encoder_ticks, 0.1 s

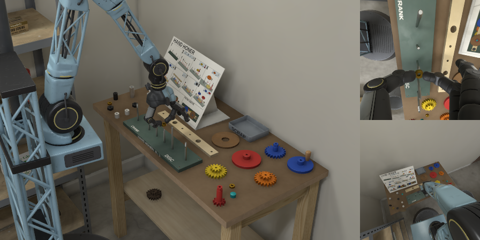R joints -2 10 -4 141 3 23 -9, 477 -9 114, 10 1 -99, 99 8 10, 14, tips 0 -22 158, 30 95 176, 0 16 161, -30 94 176. Torso joints 496. Base. Camera -333 -1745 1321, 39 76 -53, 89 -46 0
2024,2158,2003,3654,2083,2314,1941,14,0,-22,158,30,95,176,0,16,161,-30,94,176,496,0,0,2048

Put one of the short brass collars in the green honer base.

2029,2169,2006,3650,2090,2312,1933,0,0,-17,157,30,95,176,0,8,157,-30,94,176,496,0,0,2048
